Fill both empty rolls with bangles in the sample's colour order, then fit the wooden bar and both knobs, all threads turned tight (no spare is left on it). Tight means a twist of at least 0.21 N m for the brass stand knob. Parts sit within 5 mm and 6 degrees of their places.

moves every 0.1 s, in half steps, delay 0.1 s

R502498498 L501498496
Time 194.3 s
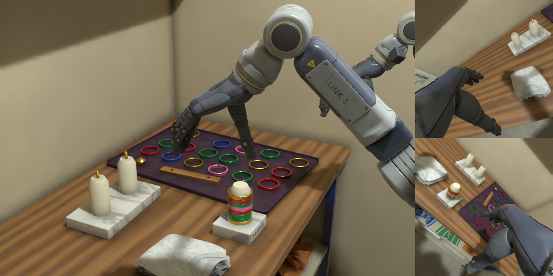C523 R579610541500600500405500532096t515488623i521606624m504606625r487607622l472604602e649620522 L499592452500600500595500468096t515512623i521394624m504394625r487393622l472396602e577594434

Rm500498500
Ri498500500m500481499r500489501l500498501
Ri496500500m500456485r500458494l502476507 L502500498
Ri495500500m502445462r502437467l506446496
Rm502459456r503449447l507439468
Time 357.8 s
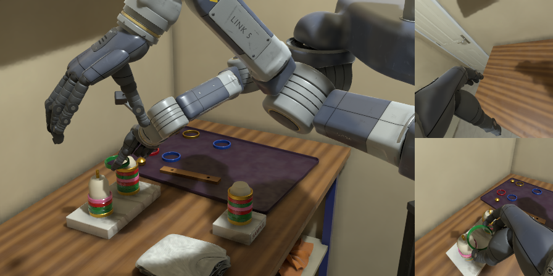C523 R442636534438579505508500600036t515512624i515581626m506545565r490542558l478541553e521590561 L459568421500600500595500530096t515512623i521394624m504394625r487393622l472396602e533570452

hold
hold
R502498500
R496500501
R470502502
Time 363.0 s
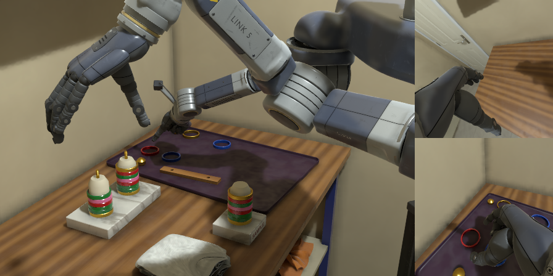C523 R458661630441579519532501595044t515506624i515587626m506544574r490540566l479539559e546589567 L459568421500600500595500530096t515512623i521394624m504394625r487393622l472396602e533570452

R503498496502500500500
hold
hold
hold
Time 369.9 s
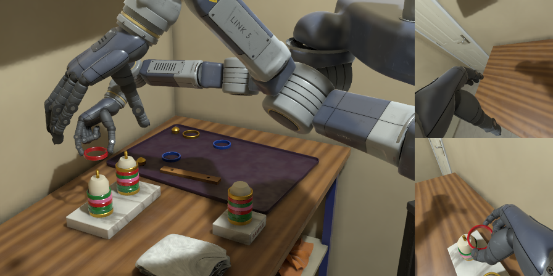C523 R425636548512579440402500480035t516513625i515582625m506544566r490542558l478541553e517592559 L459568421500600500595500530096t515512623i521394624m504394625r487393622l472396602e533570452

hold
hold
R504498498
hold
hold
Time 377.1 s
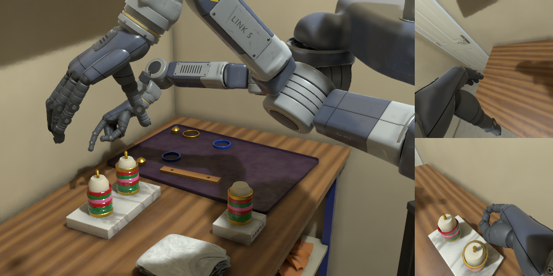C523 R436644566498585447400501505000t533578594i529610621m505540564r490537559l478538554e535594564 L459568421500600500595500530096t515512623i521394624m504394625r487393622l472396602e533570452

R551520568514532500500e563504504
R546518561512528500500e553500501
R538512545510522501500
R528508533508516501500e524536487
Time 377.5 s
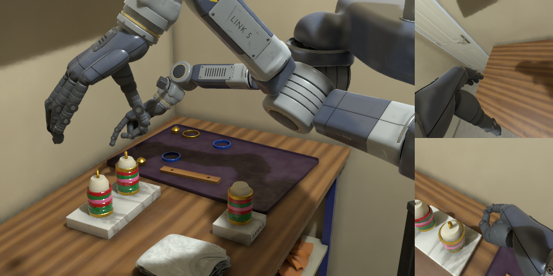C523 R446649581486590458404499530000t533578594i529610621m505540564r490537559l478538554e549595566 L459568421500600500595500530096t515512623i521394624m504394625r487393622l472396602e533570452

R524508529508514501500e508588465
R531512540510520499500e497612446
R544518557512528498500e492604441
R551522568514532498500e493582444
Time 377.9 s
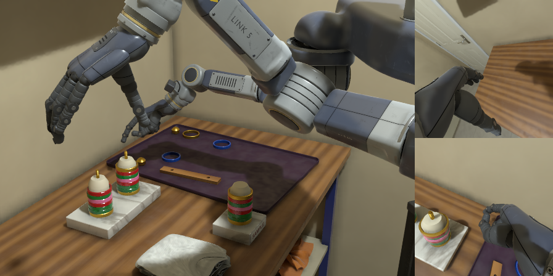C523 R452651590481592466409497542000t533578594i529610621m505540564r490537559l478538554e553610558 L459568421500600500595500530096t515512623i521394624m504394625r487393622l472396602e533570452

R555522569514532498500e492560453
R553522568514532500500e493544459
R549522568516532500500e489538463
R549520568516532498500e481534466
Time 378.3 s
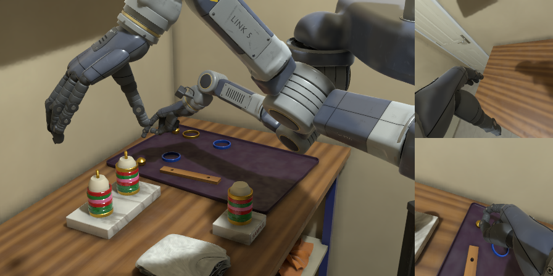C523 R463656606474595481423492563000t533578594i529610621m505540564r490537559l478538554e552625547 L459568421500600500595500530096t515512623i521394624m504394625r487393622l472396602e533570452

R549520566516532498500e476530467
R549522566516532500500e472524469
R547522566516532500500e468518474
R547520566516534500500e463512481
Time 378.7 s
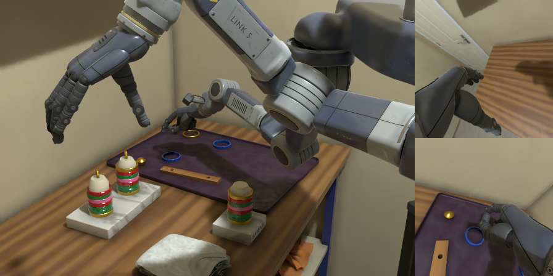C523 R474662622472596498440484579000t533578594i529610621m505540564r490537559l478538554e548632540 L459568421500600500595500530096t515512623i521394624m504394625r487393622l472396602e533570452

R547520568516534500500e462508485
R545522567516532498500e467502494
R545522567516532498500e478494505
R543518565516532500500
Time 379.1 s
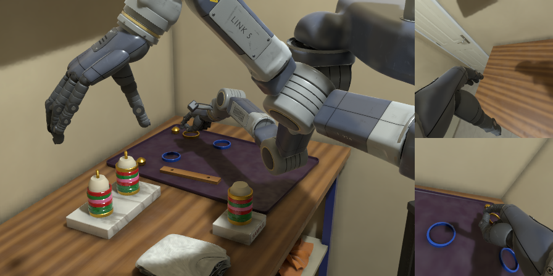C523 R484667638474595515462475589000t533578594i529610621m505540564r490537559l478538554e541634537 L459568421500600500595500530096t515512623i521394624m504394625r487393622l472396602e533570452

R542516563514530500500
R528510547512522500500
R511502521
hold
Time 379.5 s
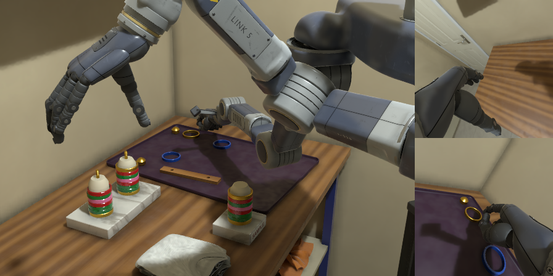C523 R493672651479593529481467593000t533578594i529610621m505540564r490537559l478538554e538631539 L459568421500600500595500530096t515512623i521394624m504394625r487393622l472396602e533570452

hold
hold
hold
hold
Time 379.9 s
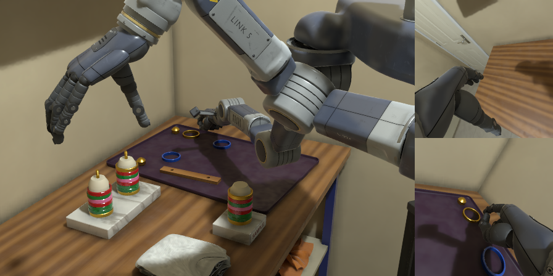C523 R493671652480593530482466592000t533578594i529610621m505540564r490537559l478538554e538631539 L459568421500600500595500530096t515512623i521394624m504394625r487393622l472396602e533570452

R500496498
R500496498
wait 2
R486518504
R471538508
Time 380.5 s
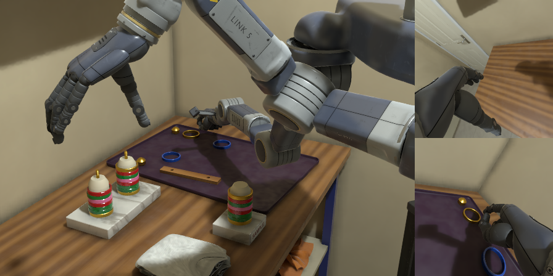C523 R493671652480593530482466592000t533578594i529610621m505540564r490537559l478538554e538631539 L459568421500600500595500530096t515512623i521394624m504394625r487393622l472396602e533570452

R471542508
R483536506
R492528501
R499520496
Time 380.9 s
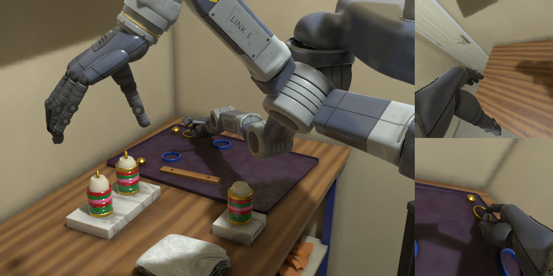C523 R487680654480593530482466592000t533578594i529610621m505540564r490537559l478538554e533627544 L459568421500600500595500530096t515512623i521394624m504394625r487393622l472396602e533570452

R503510496
hold
hold
hold
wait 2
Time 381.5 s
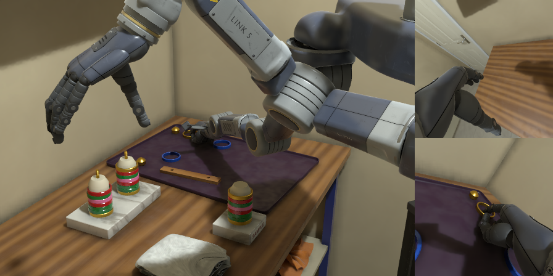C523 R487683654480593530482466592000t533578594i529610621m505540564r490537559l478538554e532626544 L459568421500600500595500530096t515512623i521394624m504394625r487393622l472396602e533570452

hold
R504498499
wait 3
R505494491496500499500
R506492485492500497500
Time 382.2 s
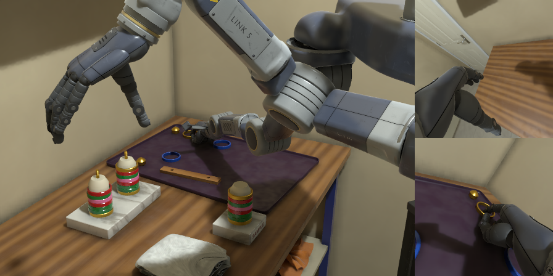C523 R487684654480593530482466592000t533578594i529610621m505540564r490537559l478538554e532625545 L459568421500600500595500530096t515512623i521394624m504394625r487393622l472396602e533570452

R508490481490500497500
R509490477485498496500
R509488473483496496500
R508486471481496496500
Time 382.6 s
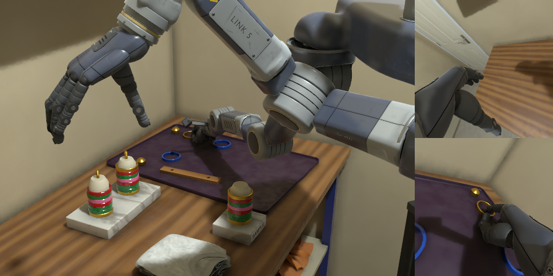C523 R488682650482596522481474595000t533578594i529610621m505540564r490537559l478538554e533628543 L459568421500600500595500530096t515512623i521394624m504394625r487393622l472396602e533570452

R508486471481498496500
R509486473481498496500
R509488473481498494500
R509486475481498494500
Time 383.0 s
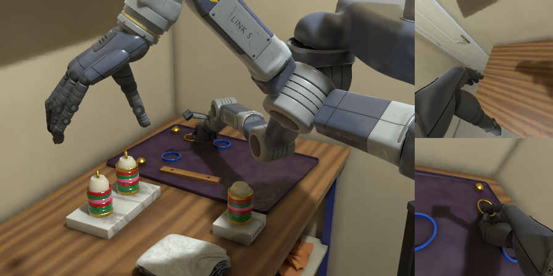C523 R489680643484598509478488597000t533578594i529610621m505540564r490537559l478538554e534629541 L459568421500600500595500530096t515512623i521394624m504394625r487393622l472396602e533570452

R509486475481496496500
R509488477483496496500
R507490479485498496500
R506488481488498498500
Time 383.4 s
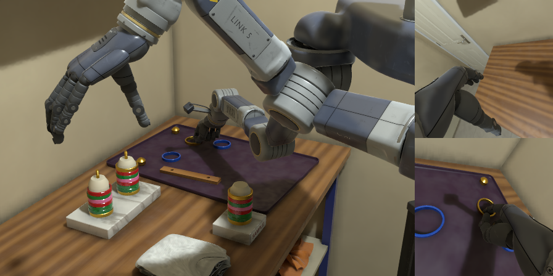C523 R491678637488599495476502597000t533578594i529610621m505540564r490537559l478538554e534628542 L459568421500600500595500530096t515512623i521394624m504394625r487393622l472396602e533570452

R503484492492500499500
R502476502
R500462502
R500450502
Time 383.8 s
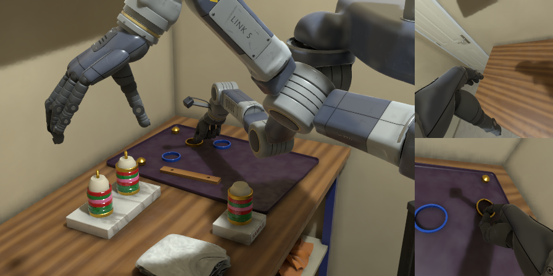C523 R491674635489599489476509597000t533578594i529610621m505540564r490537559l478538554e534627544 L459568421500600500595500530096t515512623i521394624m504394625r487393622l472396602e533570452

R502452500
R504462498
R504478499
hold
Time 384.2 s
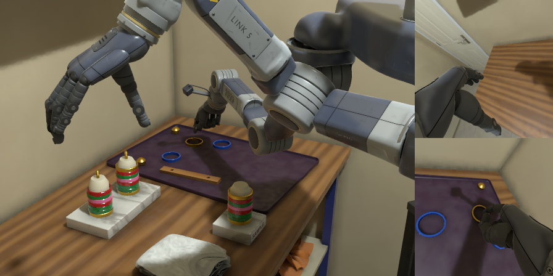C523 R491665636490599489476508597000t533578594i529610621m505540564r490537559l478538554e533625545 L459568421500600500595500530096t515512623i521394624m504394625r487393622l472396602e533570452

R502498498
hold
hold
Rt499493508i498499501
Rt497473523i494498501m500501503r500501501
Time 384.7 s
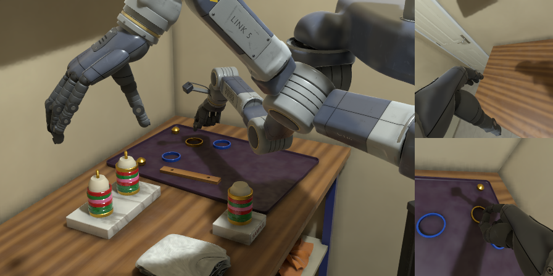C523 R491664636490599489476509597000t533578595i529610621m505540564r490537559l478538554e533625545 L459568421500600500595500530096t515512623i521394624m504394625r487393622l472396602e533570452

Rt490439531i490497502m501502507r500500502l500500502
Rt485425521i491496502r500501505l501500502
Rt486439506i493497501m501501505l501501504
Rt491465497m500502504
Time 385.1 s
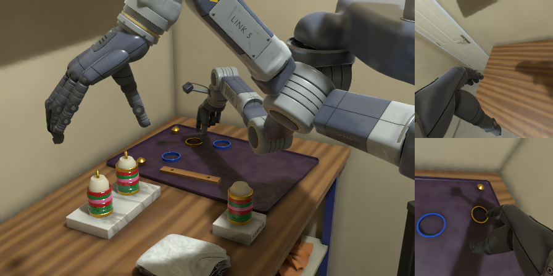C523 R491664636490599489476509597047t522512627i518607623m506542571r490538562l479538556e533625545 L459568421500600500595500530096t515512623i521394624m504394625r487393622l472396602e533570452

Rt496484497l500501503
Ri499500500r500501501
Rr500501501
Rr500501501
Rr500501501
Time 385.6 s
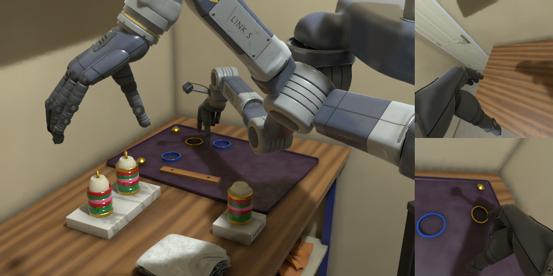C523 R491664636490599489476509597072t516488623i515606624m506543574r490539565l479539560e533625545 L459568421500600500595500530096t515512623i521394624m504394625r487393622l472396602e533570452

Rr500501501
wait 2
R507496509502508512500t500510502i500488502
R511496521503518524500t500516502i500482502e514504498
R513496523504522528500t500515501
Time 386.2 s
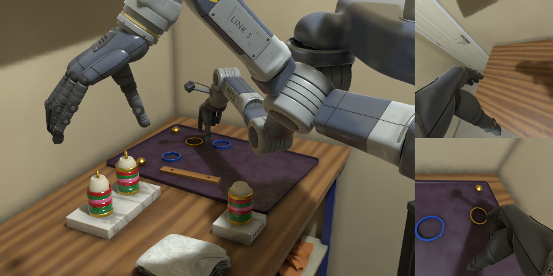C523 R492664637483598490480506598063t516493624i515599625m506543574r490540566l479539560e534625545 L459568421500600500595500530096t515512623i521394624m504394625r487393622l472396602e533570452

R515496522504522530500t499510500i500496500
R513494523504522530500t499502500i500498500
R513494521504522528500t499500500i500498500
R511496521504522528500t500504500i500493500m500500498r500500498l500500498
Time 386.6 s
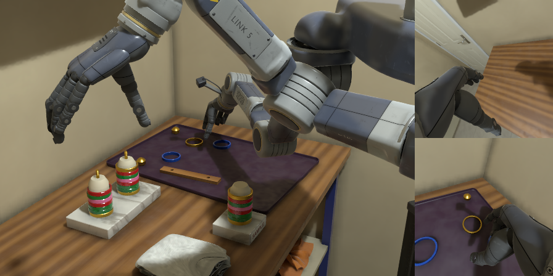C523 R493663643461592497495501600046t515505625i515589626m506543574r490540566l479539560e536627544 L459568421500600500595500530096t515512623i521394624m504394625r487393622l472396602e533570452

R511498521504522528500t500499500i500499500m500500501r500500501l501500500
R513498521502522528500t500504500i500496500m500500499r500500499l500500499
R513496521504520528500t500500499i500503500m500500501r500500501l500500501
R507496511502512518500
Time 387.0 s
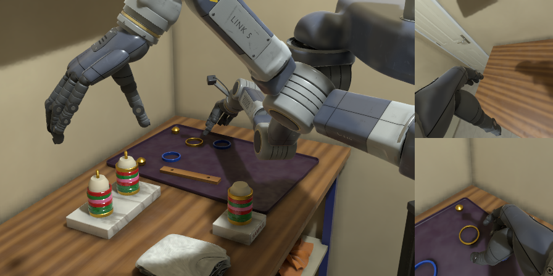C523 R494662648443582507512500599042t515507625i515584626m506543574r490540565l479539559e536629542 L459568421500600500595500530096t515512623i521394624m504394625r487393622l472396602e533570452

hold
Rt500499500
R502498498
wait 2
R481524507500514500500
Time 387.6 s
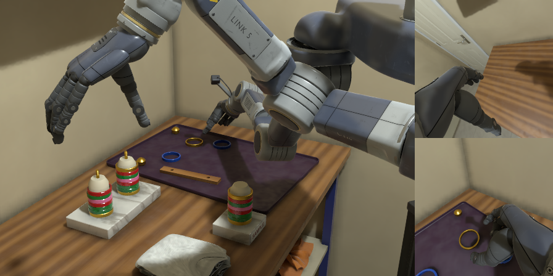C523 R495662650439579509515500599044t515506624i515587626m506543574r490540566l478539560e536629542 L459568421500600500595500530096t515512623i521394624m504394625r487393622l472396602e533570452

R461548513500526500500
R457554514502524500500
R465546511502518500500
R478536505
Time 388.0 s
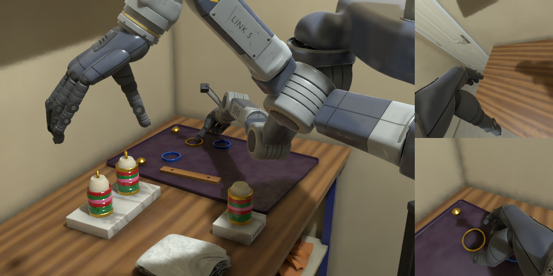C523 R488670652441579517529500596044t515506624i515587626m506543574r490540566l478539560e532628542 L459568421500600500595500530096t515512623i521394624m504394625r487393622l472396602e533570452

R490524503
R498512500
R500502498
hold
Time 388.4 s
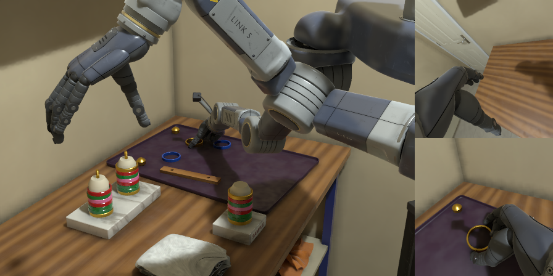C523 R485677654442579520532500595044t515506624i515587626m506543574r490540566l478539560e529625544 L459568421500600500595500530096t515512623i521394624m504394625r487393622l472396602e533570452

Rt500504500i500497500
Rt500512500i500489500
Ri500489500
Rt499501500i500499500
